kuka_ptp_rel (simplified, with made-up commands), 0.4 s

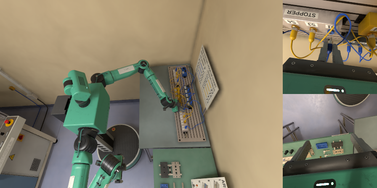R joints 97 91 -61 139 118 -112 54, 299 -386 372, 0 0 -100, 0 100 0, 110. L joints 82 29 -104 90 33 -55 81, 759 113 104, 73 -5 -68, 8 100 1, 14. Torso joints 711. Base. Camera 527 -484 1298, -10 55 -83, 99 0 -12

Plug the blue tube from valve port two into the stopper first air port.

L: PTP_REL {A1 -0.92, A2 0.25, A3 0.16, A4 0.81, A5 -2.94, A6 -0.18, A7 1.85}
L: GRIP(0.2)
